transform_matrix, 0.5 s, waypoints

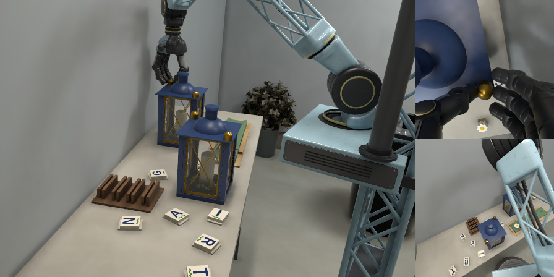R 780 -135 235, 0 0 -100, 100 5 0, 21, tips 0 -23 176, 30 18 177, 0 21 179, -30 19 177. Camera -131 1209 651, 44 -81 -38, -87 -50 7
matrix: -0.054 0.999 -0.001 0.780 0.999 0.054 -0.001 -0.135 -0.001 -0.001 -1.000 0.235; gripper: 0.021; thumb: 0.000 -0.023 0.176; index: 0.030 0.018 0.177; middle: 0.000 0.021 0.179; ring: -0.030 0.019 0.177

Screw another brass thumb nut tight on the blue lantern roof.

matrix: 0.070 0.998 -0.002 0.780 0.998 -0.070 -0.001 -0.135 -0.001 -0.001 -1.000 0.234; gripper: 0.006; thumb: 0.000 -0.021 0.175; index: 0.030 0.019 0.177; middle: 0.000 0.019 0.178
